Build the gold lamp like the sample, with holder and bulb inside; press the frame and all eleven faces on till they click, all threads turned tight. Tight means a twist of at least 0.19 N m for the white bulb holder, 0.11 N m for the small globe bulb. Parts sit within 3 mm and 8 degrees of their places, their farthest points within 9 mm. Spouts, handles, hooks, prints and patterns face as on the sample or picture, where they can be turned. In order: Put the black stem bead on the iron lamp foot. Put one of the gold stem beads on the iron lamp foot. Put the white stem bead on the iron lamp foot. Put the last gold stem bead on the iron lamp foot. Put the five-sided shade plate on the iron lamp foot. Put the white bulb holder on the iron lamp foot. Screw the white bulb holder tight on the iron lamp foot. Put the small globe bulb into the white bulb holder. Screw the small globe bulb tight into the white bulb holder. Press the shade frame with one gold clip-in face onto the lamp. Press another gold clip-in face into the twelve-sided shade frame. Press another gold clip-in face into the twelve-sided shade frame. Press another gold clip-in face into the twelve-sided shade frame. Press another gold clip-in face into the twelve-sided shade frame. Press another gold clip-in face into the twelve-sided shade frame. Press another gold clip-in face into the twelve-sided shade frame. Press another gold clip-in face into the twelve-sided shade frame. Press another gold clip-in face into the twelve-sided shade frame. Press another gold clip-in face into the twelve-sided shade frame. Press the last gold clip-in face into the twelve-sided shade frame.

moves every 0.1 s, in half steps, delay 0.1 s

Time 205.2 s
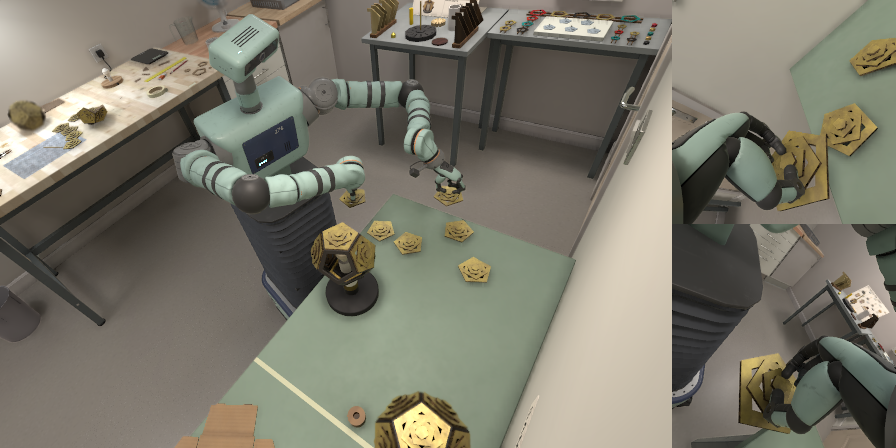C546 R483707477499600499504501600008t514524590i515553591m505537557e428639416 L557708467500600499405500532008t514476590i515447591m505464557e538666551

hold
hold
hold
hold
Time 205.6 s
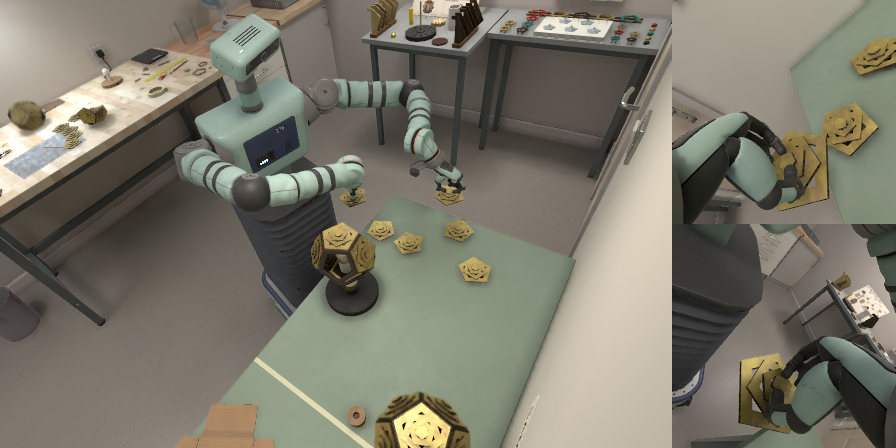C546 R482707477500600499505501600008t514524590i515553591m505537557e428639416 L557708467500600499405500532008t514476590i515447591m505464557e539666551

hold
hold
hold
Re493544488
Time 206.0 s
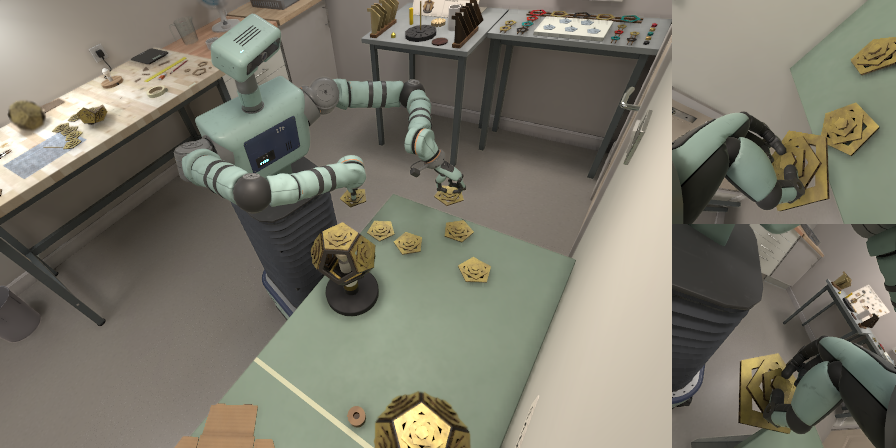C546 R483707477499600499504501600008t514524590i515553591m505537557e428639416 L557708468500600499405500532008t514476590i515447591m505464557e539666551

Re489584482
Re487598488
Rt501503499m500501499e488600499
Re491600510
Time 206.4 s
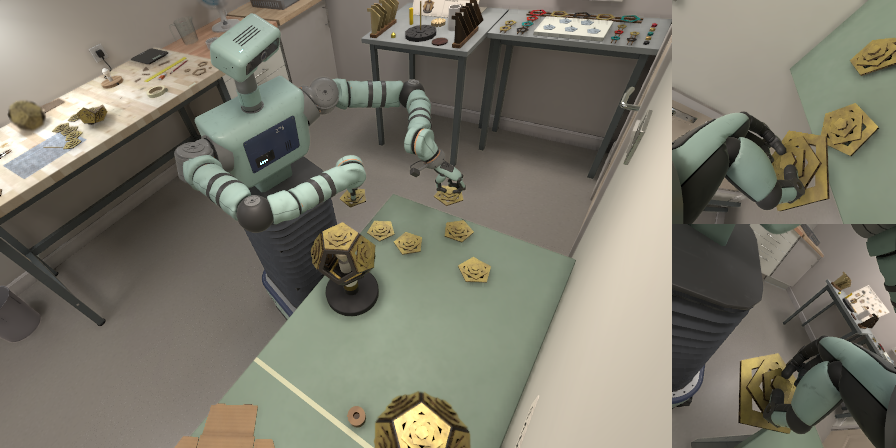C546 R483707477499600500504500600008t514524590i515553591m505537556e425653414 L557708467500600499405500532008t514476590i515447591m505464557e539666551

Re492598521
Re495594530
Re497588539
Re499580548
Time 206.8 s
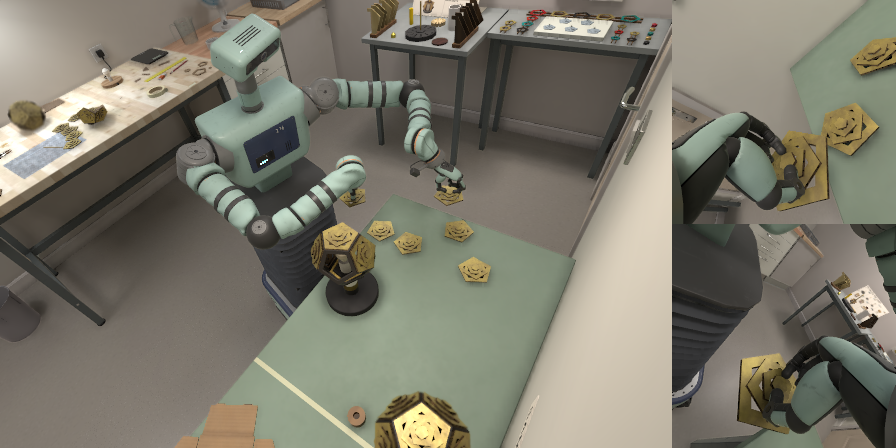C546 R483707477499600500504500600009t515524591i515553591m505538556e423675417 L557708468500600499405500532008t514476590i515447591m505464557e539666551

Re500566550
Re501538534
hold
hold
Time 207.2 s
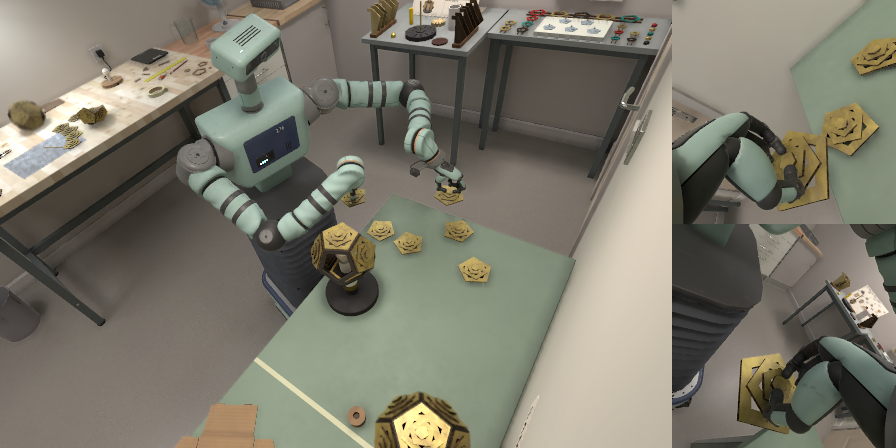C546 R483707477499600500505500600009t515524591i515553591m505538556e423689427 L557708468500600499405500532008t514476590i515447591m505464557e539666551

R491498495 L493494496
R481496486499498498500e487494480 L484488491497500503500
R460496467495494490500e465492456 L466476475494498507500
R438496449491488481500 L447462460490498512500
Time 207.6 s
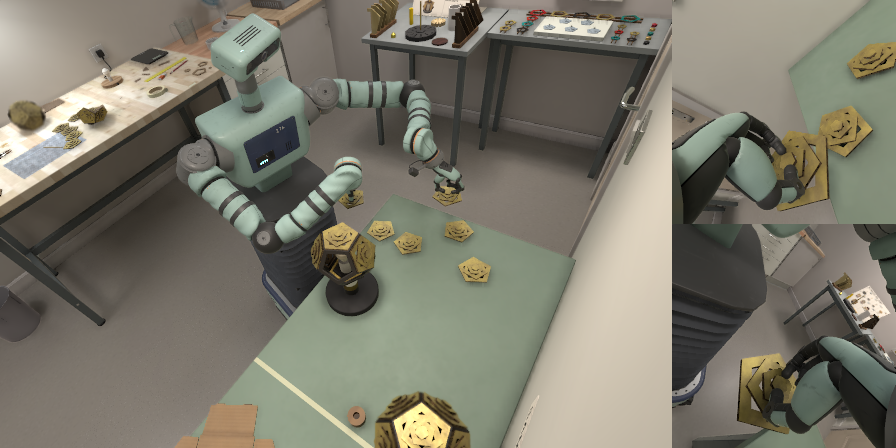C546 R480707475501600498503502600009t515524591i515553591m505538556e421689425 L555707466498600498405499532008t514476590i515447591m505464557e539666550

R427496437489480474500 L433454451487498517500
R424498432484476468500 L428452448483496522500
R430498432482472463500 L430454448478494527500
R439498437481472459500 L434458454474494532500
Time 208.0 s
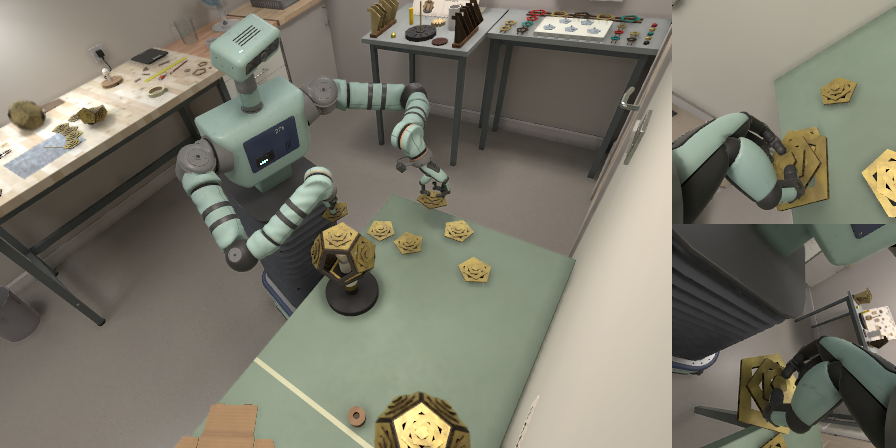C546 R466707461524596490490513599009t515524591i515553591m505538556e405689411 L540697454484598486405489530008t514476590i515447591m505464557e539664541

R446498441479472458500 L438460457473494534500
R452500444477470458500 L441460458473494536500
R457500446475470455500 L442462456471494535500
R461500447475472455500e390506497 L442464456471494535500
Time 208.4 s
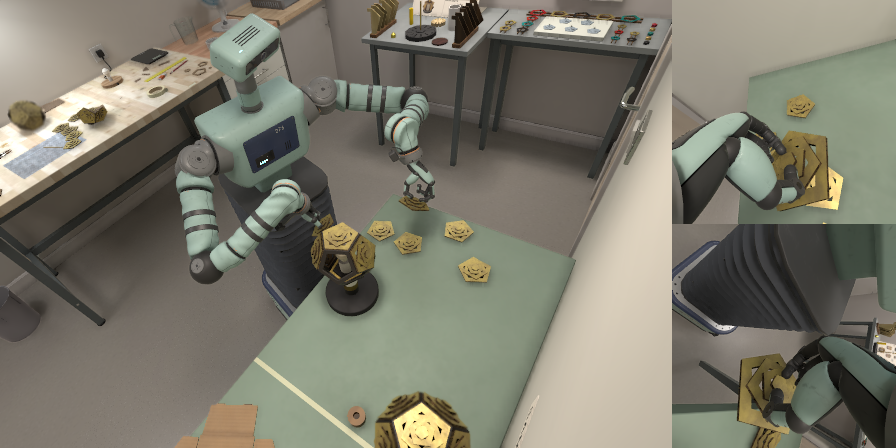C546 R456707447557580485476534591009t515524591i515553591m505538556e382687403 L526689444461585466409470530008t514476590i515447591m505464557e539665536

R465502448475474455500e389508509 L438466455471494535500
R470502452476474453500 L436464454473494534500e487534467
R473502450476472453500 L433462451476494531500
R475502449474472453500 L428464448478494527500
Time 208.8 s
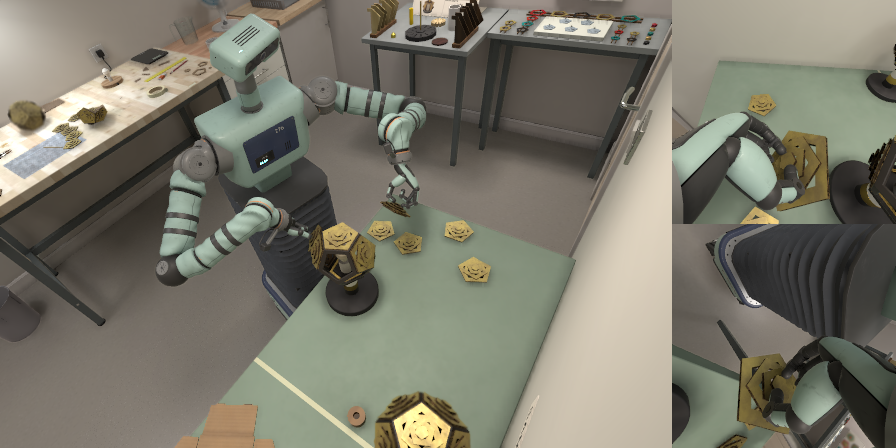C546 R449707436584552488475559577009t515524591i515553591m505538556e357688404 L512680432443564448418454533008t514476590i515447591m505464557e537670530

R477502450472474452500 L426468445481496522500
R480502448472476454500 L430472446484498518500
R484502447472476454500 L449484460490498512500
R487500446472474452500 L471496479494498507500
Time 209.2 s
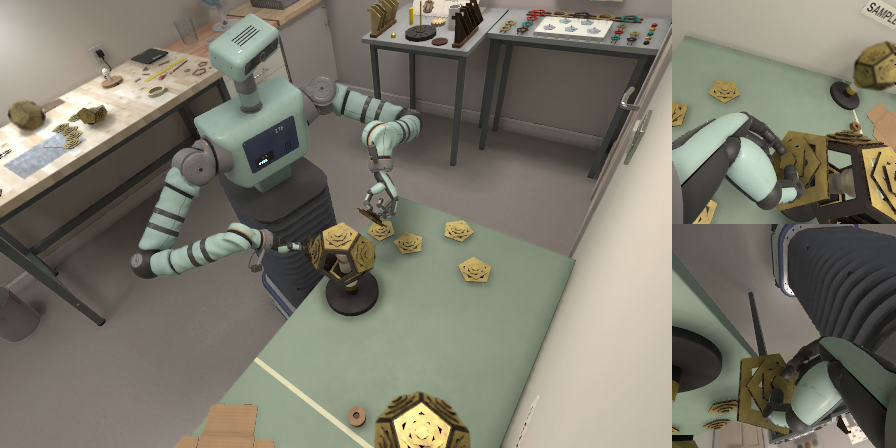C546 R445706424598518499486580559009t515524591i515553591m505538556e336687412 L496674420436547439425446537008t514476590i515447591m505464557e533673518

R489500445470474454500 L488498492
R494500442470476454500
R497498439470476454500i500497500e513544520
R501498434469476456500e530544511
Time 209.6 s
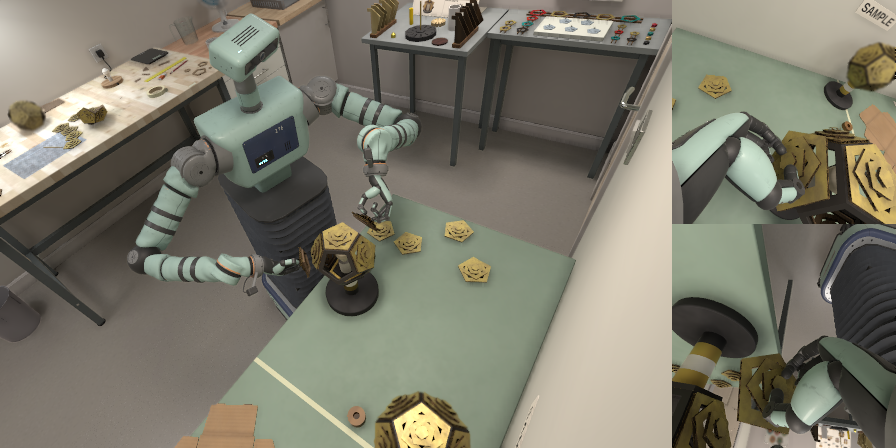C546 R443706411597484519507592539009t515524591i515553591m505538556e329690419 L494674418435544438426445538008t514476590i515447591m505464557e531675515

R506496429469476458500e547534495
R514492425468476459500e564524479
R525490420469478462500 L499498504
R537486417471478464500
